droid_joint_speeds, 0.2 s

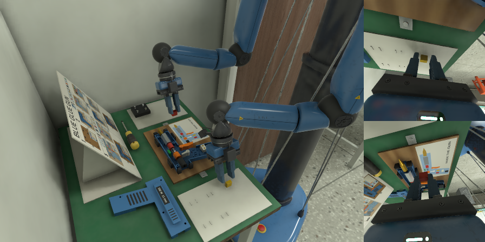R joints 8 -1 105 24 -108 -97, 416 -174 889, -4 40 -92, -99 -10 -1, 21. L joints -28 -6 98 -17 -103 122, 353 142 816, -3 33 -94, -99 -10 0, 30. Torso joints 753. Base. Camera 660 542 1432, -28 -73 -62, -93 37 -1

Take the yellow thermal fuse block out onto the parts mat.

[0.00, 0.00, 0.00, 0.00, 0.00, 0.00, 0.88, 0.06, -0.12, 0.31, 0.04, 0.00, -0.72, 0.76, 0.000, 0.000, 0.000, 0.00]
